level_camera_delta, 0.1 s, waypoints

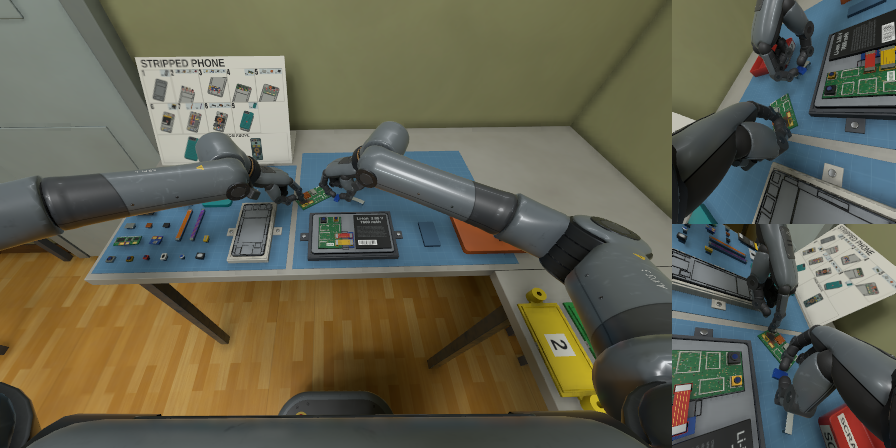R 6 490 483, 0 100 1, -80 -1 60, 0, tips 17 34 108, 25 57 109, 6 45 63, -14 43 56. L -147 504 463, -4 100 -4, -69 -6 -72, 0, tips 35 -77 95, 29 -106 122, 6 -40 65, -13 -38 59. Base. Head 0 52. Camera 1339, 0 78 62, 100 0 0

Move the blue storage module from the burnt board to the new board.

R504496474498482499499t503513494i499486491m500500500r500500500 L494502498499498500500t500500500i500497499m500500501r500500500 B500500500 E500499
